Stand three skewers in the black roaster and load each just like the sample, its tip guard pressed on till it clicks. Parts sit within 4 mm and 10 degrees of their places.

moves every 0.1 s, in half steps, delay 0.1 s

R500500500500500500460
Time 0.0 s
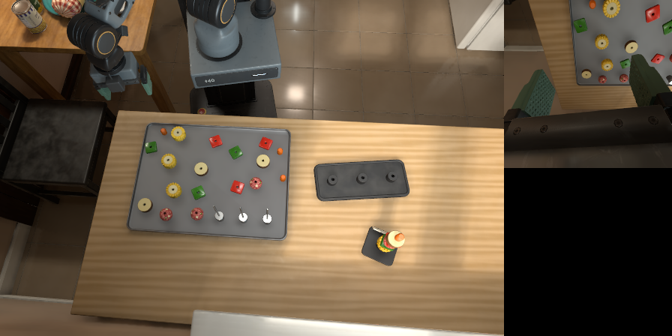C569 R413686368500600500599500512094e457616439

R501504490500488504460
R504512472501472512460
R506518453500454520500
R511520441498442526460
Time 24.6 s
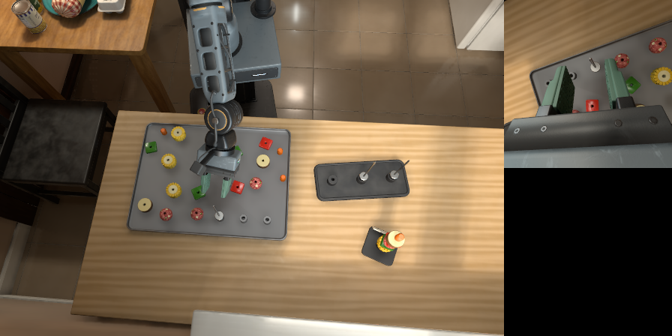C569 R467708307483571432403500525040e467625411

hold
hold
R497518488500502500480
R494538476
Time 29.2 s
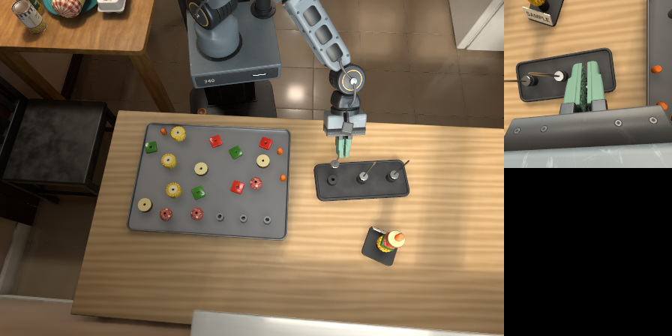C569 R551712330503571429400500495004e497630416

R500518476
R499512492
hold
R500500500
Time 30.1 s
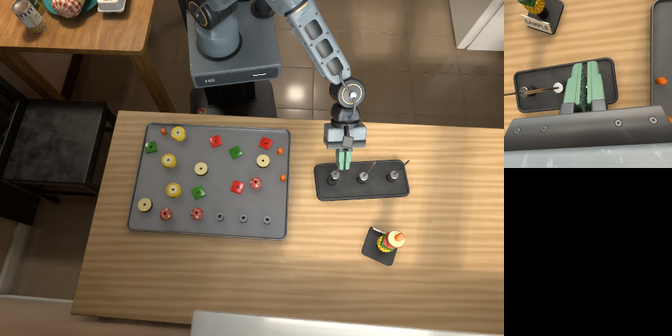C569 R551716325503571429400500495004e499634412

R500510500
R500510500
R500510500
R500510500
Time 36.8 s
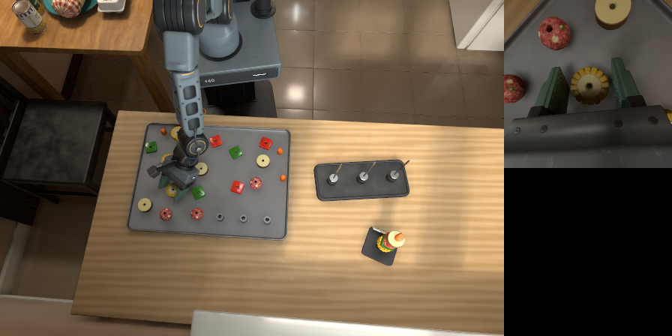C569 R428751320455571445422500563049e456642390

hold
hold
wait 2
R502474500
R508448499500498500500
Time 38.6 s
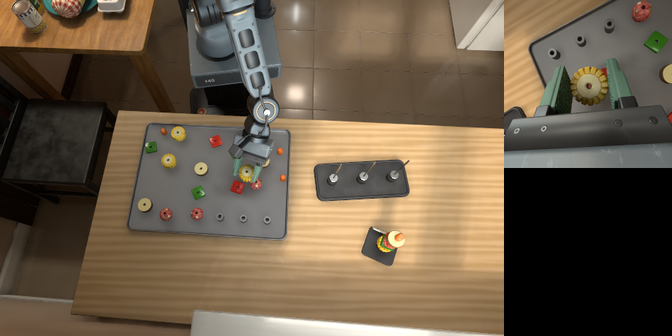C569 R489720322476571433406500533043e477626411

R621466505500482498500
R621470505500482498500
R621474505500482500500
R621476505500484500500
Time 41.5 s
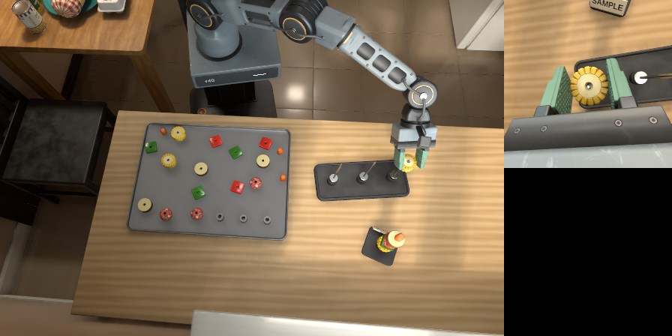C569 R596723327503570429400500496043e525668408

R500580500
R500564500
R500546500
R500526500500498500512
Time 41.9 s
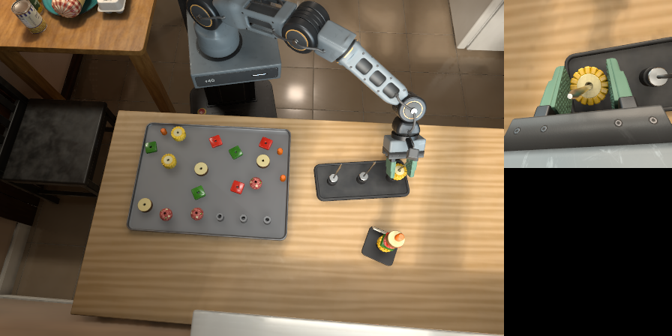C569 R596739327503570429400500496043e527676406

R500510500
hold
hold
hold
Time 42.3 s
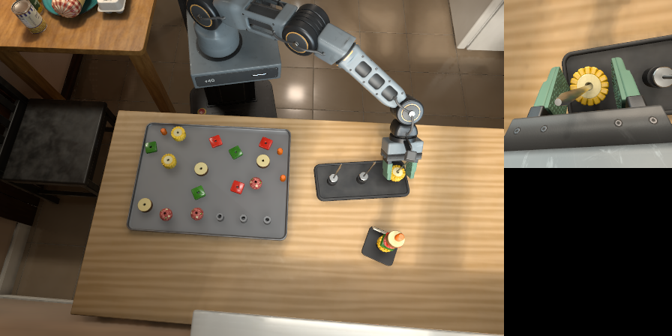C569 R596742327503570429400500495056e527678406

hold
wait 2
R500470500
R500436500
R498406500
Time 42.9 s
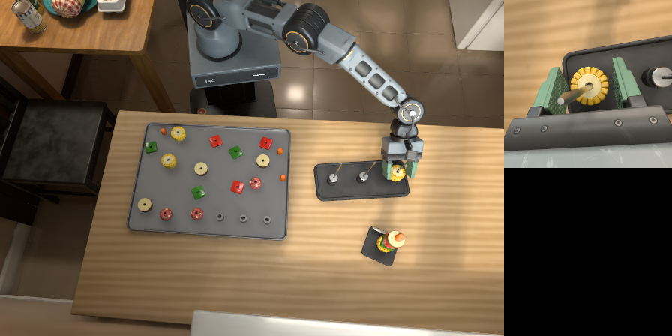C569 R596739326504570429400500495055e527676406

R496388500
R486380501502502500500
R470390504
R436430505500502500500
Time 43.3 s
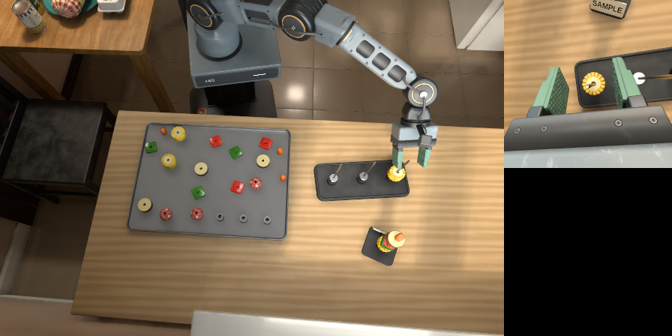C569 R595716327503571429400500495055e524664408

R406470507500504500500
R386492509500506500500
R377502512500508500500
R372510510500508500500
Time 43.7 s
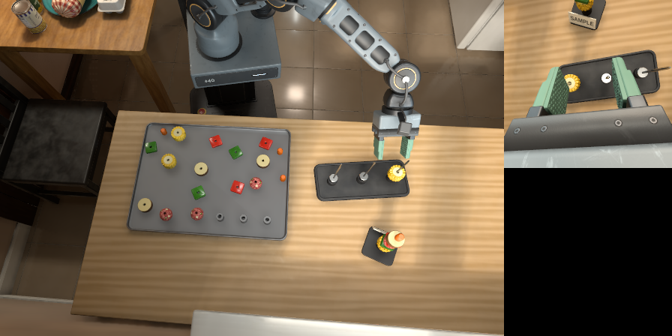C569 R576706328502571429400500498055e511643412

R372514510500510500500
R374518510500512502500
R375522512500512502500
R374526510500512500500
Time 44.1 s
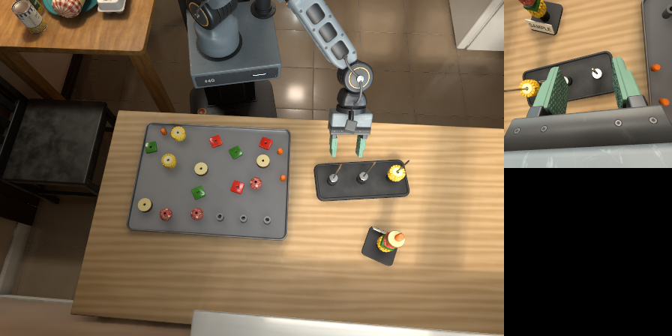C569 R548708331497570429400500505055e496630417

R374528510500514500500
R374530510500516500500
R376532510500518500500
R377532512500518502500
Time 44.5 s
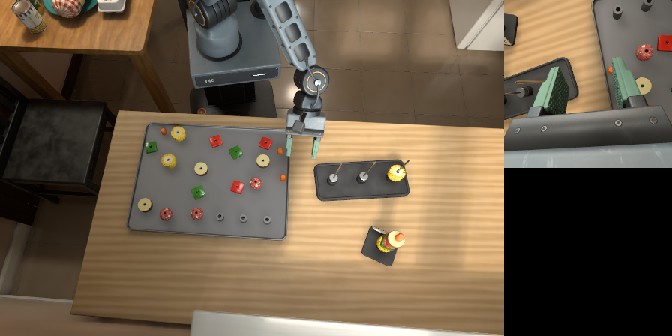C569 R520714333490570430401501514055e485624420

R377532512500520502500
R376534510500522500500
R376534510500522500500
R376532510500522502500
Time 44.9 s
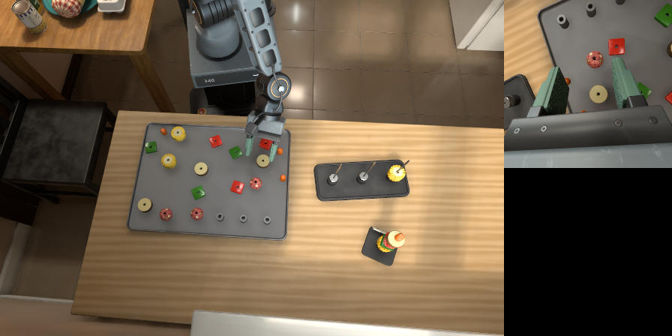C569 R493721336480570432404501529055e477622420

R377532512500524502500
R375534512500526500500
R374532510500526500500
R374532510500526502500
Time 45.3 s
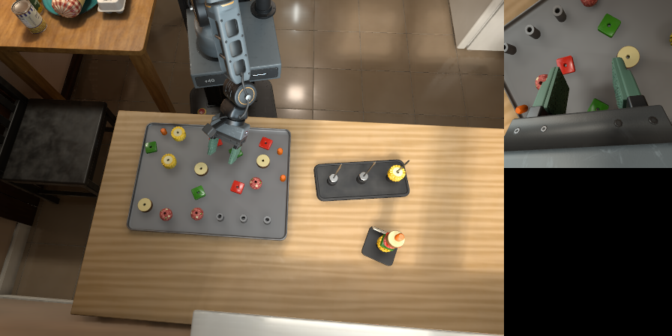C569 R465729339468571437411501545055e470622416

R377532512500526502500
R379532511500526500500
R380530509500526500500
R400526508500522502500
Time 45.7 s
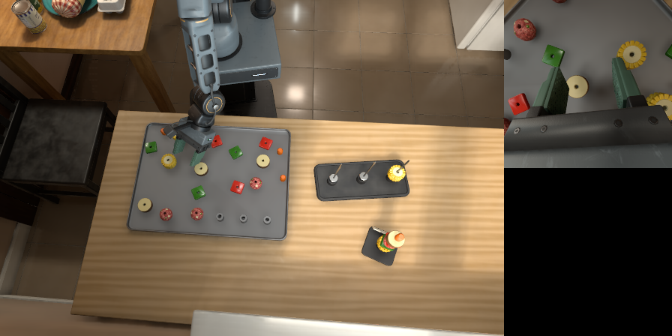C569 R438736342457571444421500562055e461625410

R428520506500514502500
R460510501498508502500
R484504499
hold
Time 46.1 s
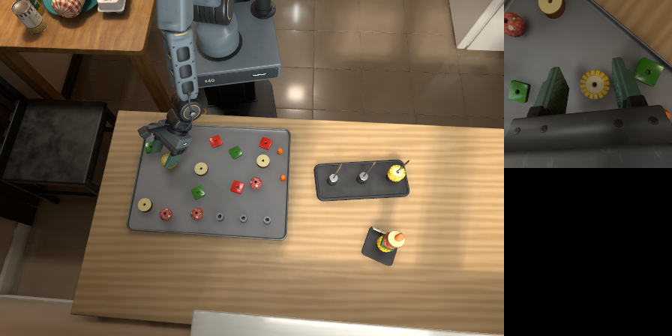C569 R422740343450571450429500570055e454628405

hold
hold
R502516502
R502532504
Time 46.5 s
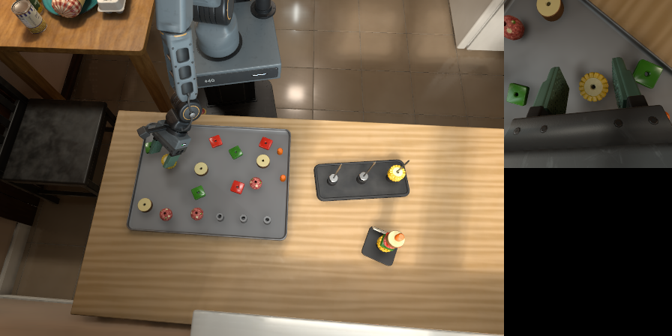C569 R421741343450570450429500571055e454628405

R502538502
R502536500
R502530500
R500522500
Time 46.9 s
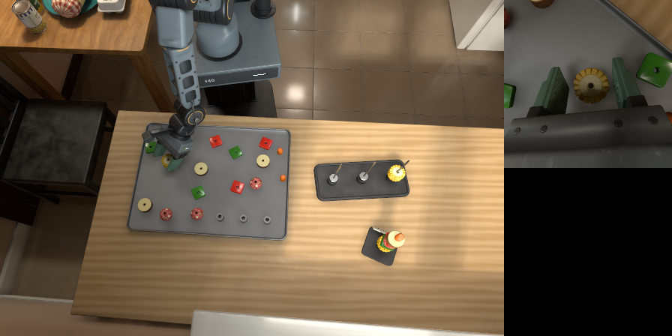C569 R422749344450570450429500571055e453633399

hold
hold
R500500500
R500502500500500500480
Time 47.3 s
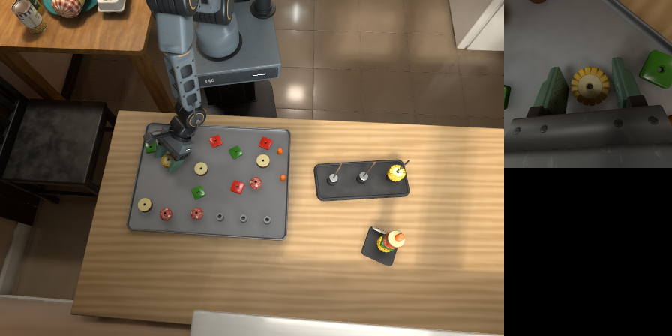C569 R422751344450570450429500571055e453635397

hold
hold
hold
hold
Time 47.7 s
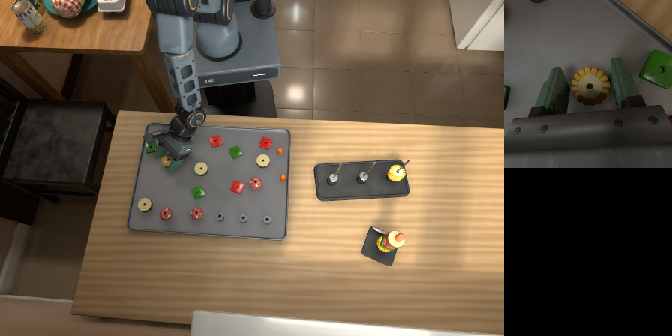C569 R422751344450570450429500571049e453635396

hold
hold
hold
R500500500500500500492
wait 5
R500474500
R506448500
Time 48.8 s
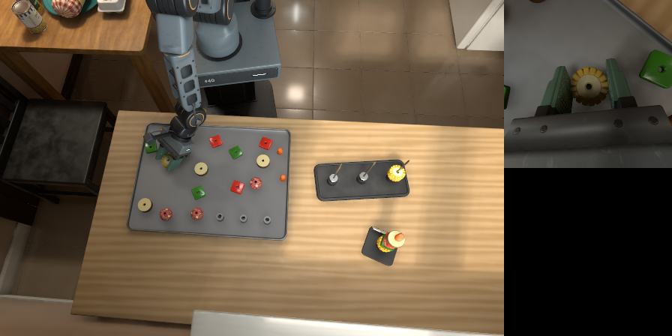C569 R422751344450570450429500571043e453635396

R526436498500494500500
R552438494502488500500
R581448490502484500500
R605456486500478500500
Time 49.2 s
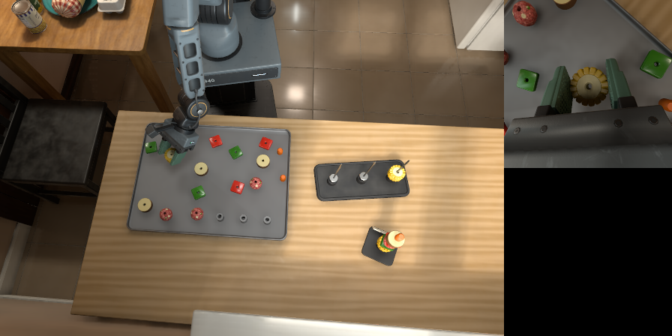C569 R430737343453571447425500566043e457627407

R615460485500474500500
R617460485500474498500
R617460485500474498500
R617460485500474500500
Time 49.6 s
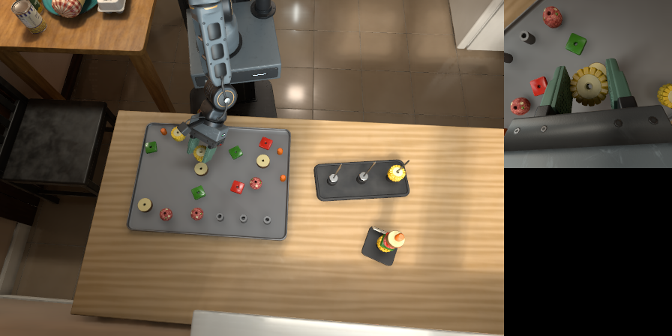C569 R455728340464571439414500551043e466622416

R617462485500476500500
R619462485500476498500
R619462485500476498500
R617462485500478500500
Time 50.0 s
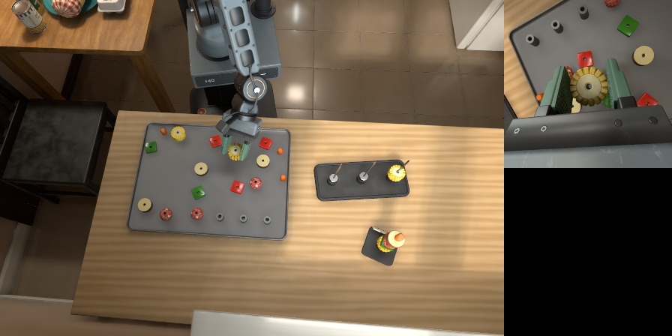C569 R482719337476571433406500534043e472620422

R619466485500478500500
R621470485500478500500
R621474485500480500500
R621478485500482500500
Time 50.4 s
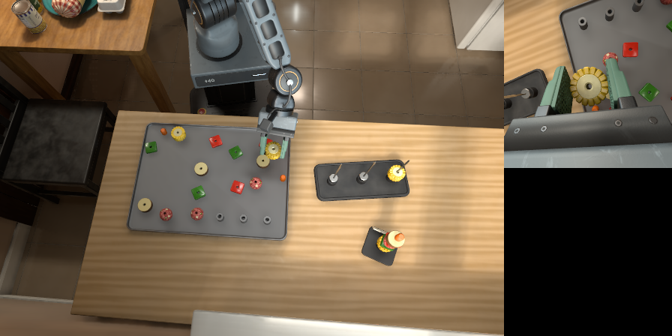C569 R508712333486570430402500519043e478621423

R623480484500484498500
R623484484500484498500
R623488484500484500500
R623492484500486500500
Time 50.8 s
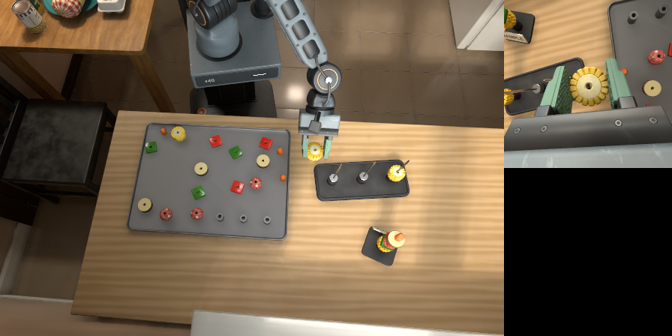C569 R535708330495571429400500507043e488625419

R623496484500488500500
R619500485500490498500
R607506488500492498500
R589510489500492500500
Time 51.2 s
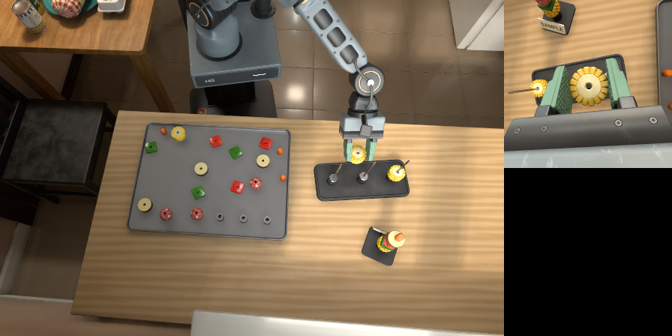C569 R562707327501571430400500498043e501634414

R560520491
R530528494
R512520497
hold
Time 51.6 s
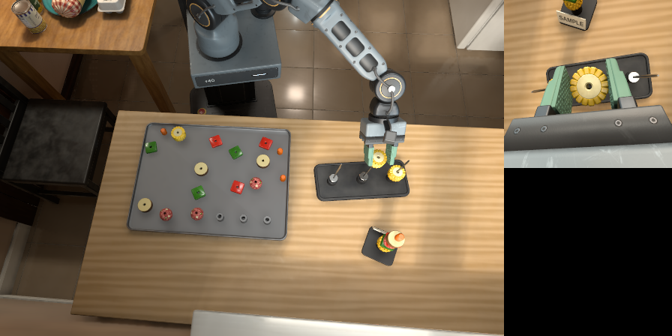C569 R573712326503571430400500495043e510643410

R498502500
hold
hold
hold
R500508500
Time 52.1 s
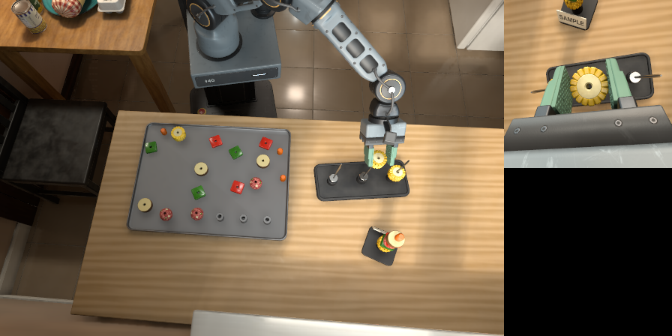C569 R573712326503571430400500495043e510644410

R500518500
R500532500
R500544498
R500564498
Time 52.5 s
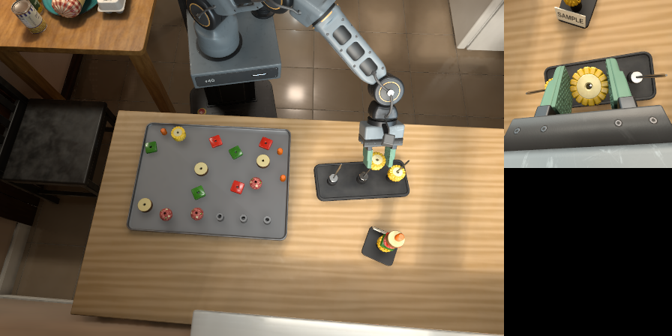C569 R573716326503571430400500495043e511645410

R500580500
R500582500
R500574500
R500556500
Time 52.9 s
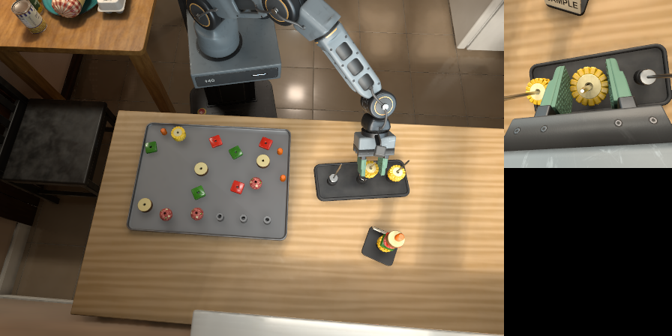C569 R573732326503571430400500495043e515653406

R500538500498498500512
R500518500
R500504500500500500500
R500498500
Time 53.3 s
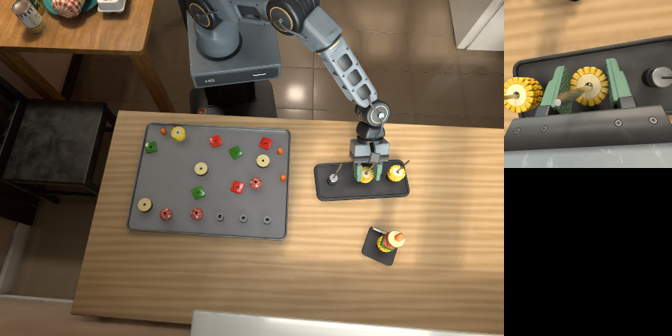C569 R573742326503570429400500495043e517657405

hold
hold
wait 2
R500470500500500500509
R498436500
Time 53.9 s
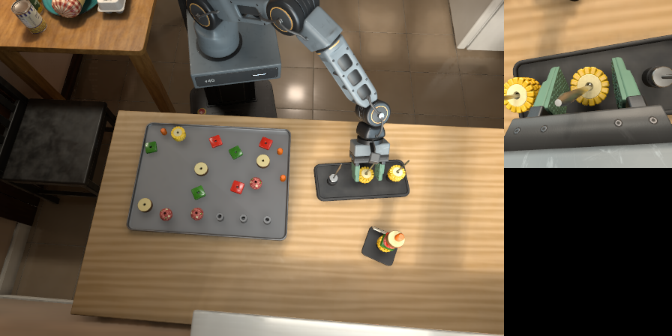C569 R573742326503571429400500495055e517657405

R498406502
R496390502
R477388508500504500500
R449404514500510500500
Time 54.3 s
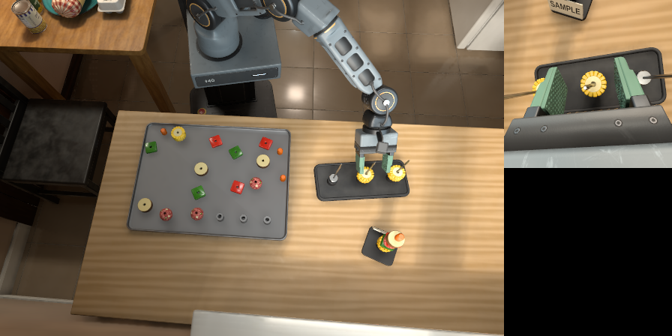C569 R573723326503570429400500495064e512648408

R413444521500516500500
R386484529502522500500
R374506532500524500500
R372512532500526500500
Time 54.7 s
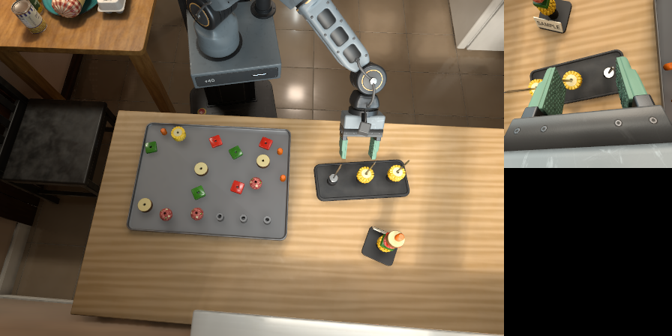C569 R556709331496571429400500506064e501633415

R372518532500528500500
R372522534500528502500
R374526534500530502500
R376530534500532500500
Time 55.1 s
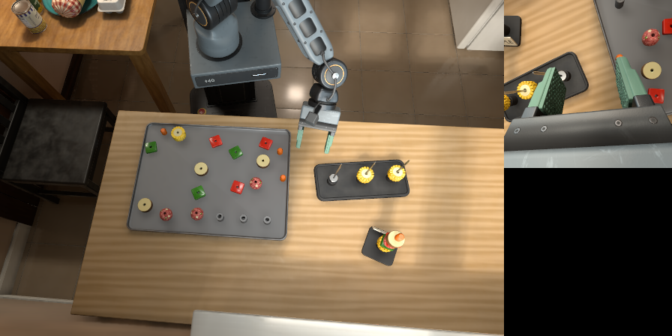C569 R528712338482570431403500525064e489625421

R376534534502534500500
R376534534502534500500
R376536534500536502500
R376536534500540502500
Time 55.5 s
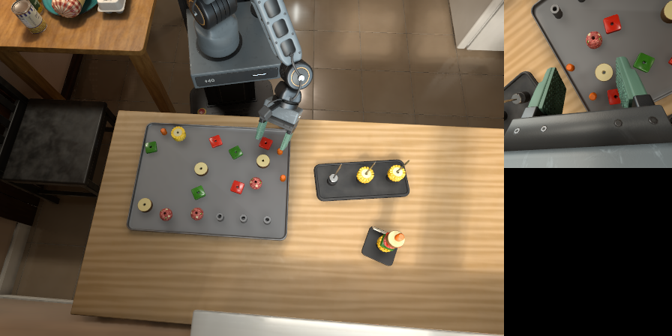C569 R501719345467571438412501548064e481622423

R376536534500542500500
R376536536500542500500
R377536538500546502500
R377536538500548502500
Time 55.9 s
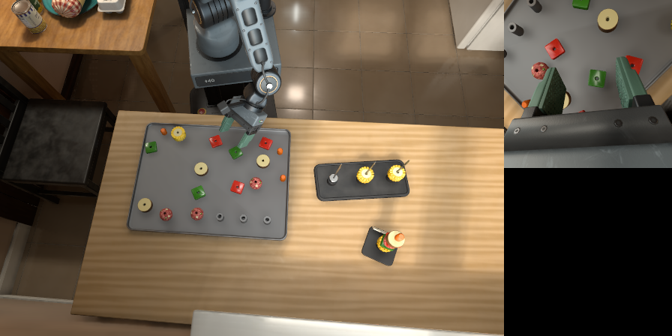C569 R473726353450571451431501572064e476621421

R376536536500548500500
R379536538500550500500
R383534537500550502500
R388532535500546502500
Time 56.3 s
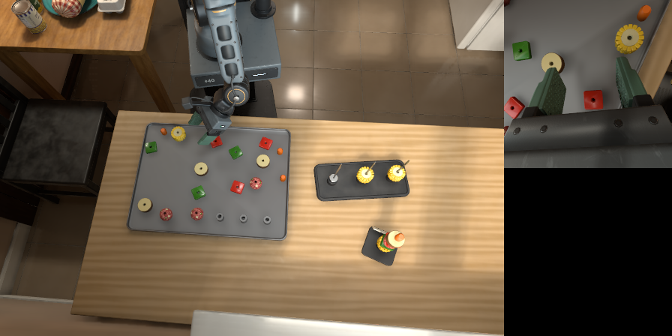C569 R446734361435571472461501592064e470623414

R412526529500538500500
R439520521500526500500
R469510510500514502500
hold
